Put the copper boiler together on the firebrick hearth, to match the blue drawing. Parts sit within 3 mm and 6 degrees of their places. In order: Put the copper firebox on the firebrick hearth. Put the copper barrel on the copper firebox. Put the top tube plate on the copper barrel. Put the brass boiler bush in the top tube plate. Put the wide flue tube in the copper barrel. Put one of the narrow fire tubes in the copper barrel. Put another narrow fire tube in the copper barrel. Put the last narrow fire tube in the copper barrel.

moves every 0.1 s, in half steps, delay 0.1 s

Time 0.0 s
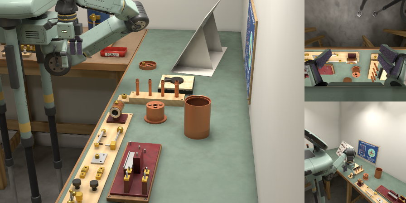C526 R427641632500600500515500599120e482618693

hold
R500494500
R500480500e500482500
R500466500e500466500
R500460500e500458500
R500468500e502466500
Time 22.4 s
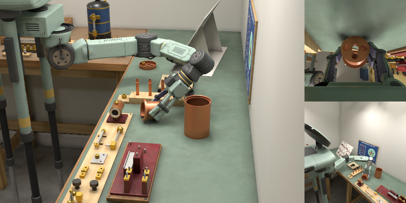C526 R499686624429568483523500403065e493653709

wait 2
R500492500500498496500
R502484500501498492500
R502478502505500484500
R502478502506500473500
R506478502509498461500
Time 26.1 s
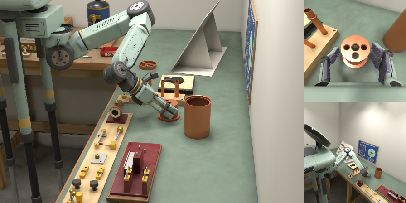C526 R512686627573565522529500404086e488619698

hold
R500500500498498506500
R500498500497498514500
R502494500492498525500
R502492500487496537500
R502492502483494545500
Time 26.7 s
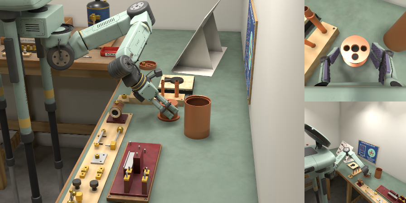C526 R513686627564575520530500405086e488620701

R502494500482494553500
R504496500480494556500
R504494502480494556500
R504494502482494549500
R502496500483494541500
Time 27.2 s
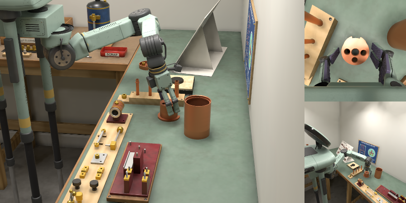C526 R513684627520598508536500407087e488629712

R502498500488496529500
R500500500493498519500
R500500500
hold
hold
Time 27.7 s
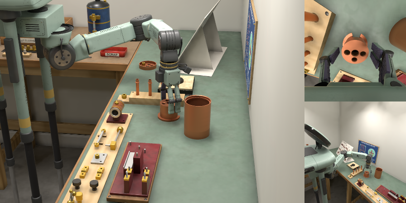C526 R513683627500600500538500407087e489636714

R500500500500500500460
R500500500500500500460
R500500500500500500460
R500500500500500500460
R500500500500500500460
R500500500500500500460
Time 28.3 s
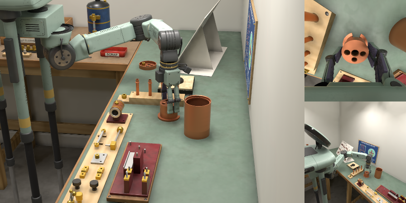C526 R513683627500600500538500407065e489636713

R500500500500500500490
R500500500500500500490
R500500500500500500490
hold
hold
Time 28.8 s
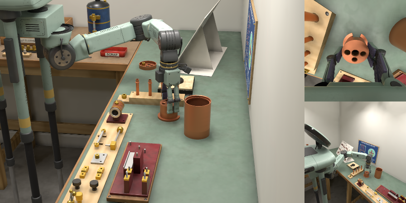C526 R513683627500600500538500407065e489635713

hold
R500488500
R500470502
R501444508500510500500
R501424516500524500500e486458507
R504426524500542498500e481452513
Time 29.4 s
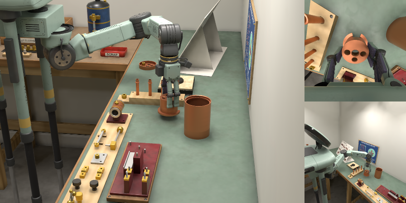C526 R514676629500600500533500406065e489633713

R504442526500556500500e485470513
R506454528500564500500
R506458526500564500500
R504462530500564500500e485476517
R504464534500564500500e481474521
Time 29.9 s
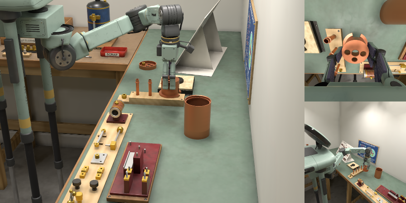C526 R515662635500600500481500402065e486627717

R505466540500566500500
R505472542500564500500e486492525
R507478544500566500500e480484530
R505482548502566500500e484498529
R507488548502564500500e482498529
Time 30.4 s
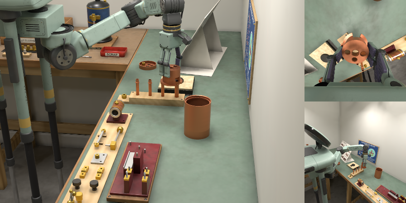C526 R516655646500600500428500430065e481622724

R510492549500566500500e476492534
R508494550500564500500e478496534
R505494548500564500500e474492534
R507496548500566500500e478498530
R507498548502564500500e482508529
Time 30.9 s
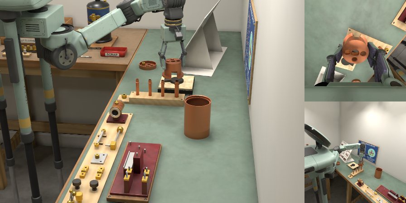C526 R519654659500600500401500483065e476622733

R507500548502564500500e478498528
R507502548500566500500e478502530
R505504548500566500500e476500530
R505508548500566500500e474498528
R507510548502564500500e478504526
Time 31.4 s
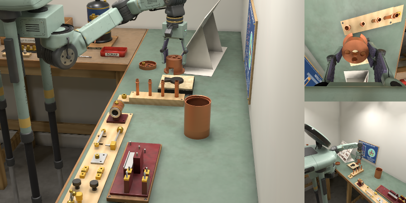C526 R521656672500600500409500542065e470623741

R507512548502564500500e476500526
R507514546500564500500e478504526
R505516546500566500500e480514526
R505518544500566500500e478508524
R507518544502566500500e479506522
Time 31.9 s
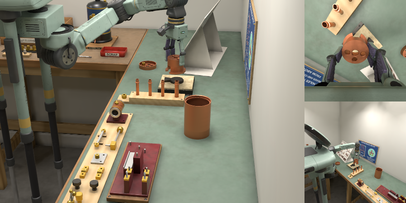C526 R522660684500600500448500586065e464625748

R507516544502564500500e483512519
R505518540500560500500e477500518
R504524534500550500500e479502518
R504526526500536500500e487510515
R501528514500520500500
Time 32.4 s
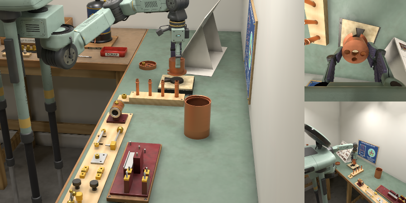C526 R524667695501600500498500600065e459626753

R501524508
R500514502
R500502500500500500500
hold
hold
hold
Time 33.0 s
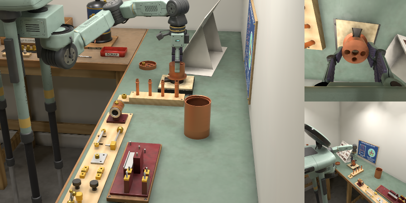C526 R524672696500600500504500600065e458630755

R498502500
R498508500
R498512502
R500512500
R500510500500502500500
R500510500
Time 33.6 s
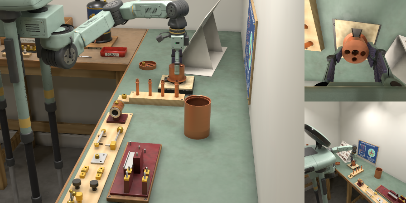C526 R524674696500600500504500600065e458631755

R500508500
R500508500
hold
hold
hold
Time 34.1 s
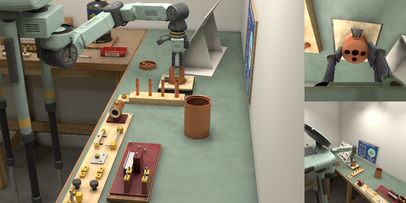C526 R524677696500600500505500600065e458632756

R498500500500500500512
hold
hold
hold
hold
hold
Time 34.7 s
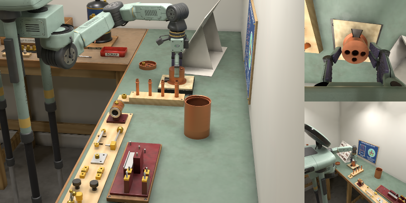C526 R524677696500600500505500600077e458632756

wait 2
R500486500
R500470498
R501452490
R504442478500502500540
R508450447500506500500
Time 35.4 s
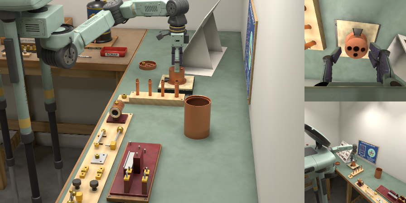C526 R524670695500600500505500600077e458630754

R510466415500510500500
R514478389502512500500
R515482381502514500500
R515482377500514500500
R515482379498514500500
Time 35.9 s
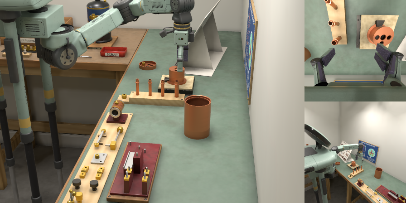C526 R528661669500600501515499599111e471623739

R515482379498516498500
R515484379500516498500
R515486379500514498500
R517486378498514500500
R517488374498516500500
